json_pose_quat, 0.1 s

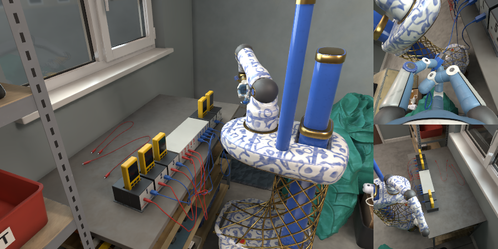R 225 -328 892, -30 85 -44, 47 -27 -84, 13, tips 0 -5 143, -18 -10 95, -7 15 147. Base. Camera -141 1097 1501, 42 -78 -47, -89 -46 -4
{"arm": {"position": [0.225, -0.328, 0.892], "rotation": [0.530, -0.796, -0.292, -0.006], "gripper": 0.013, "thumb": [0.000, -0.005, 0.143], "index": [-0.018, -0.010, 0.095], "middle": [-0.007, 0.015, 0.147]}, "base": [0.000, 0.000, 0.000]}

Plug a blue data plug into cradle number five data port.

{"arm": {"position": [0.246, -0.307, 0.866], "rotation": [0.566, -0.806, -0.158, -0.071], "gripper": 0.014, "thumb": [0.000, 0.014, 0.129], "index": [-0.018, -0.010, 0.096], "middle": [0.003, -0.010, 0.136]}}
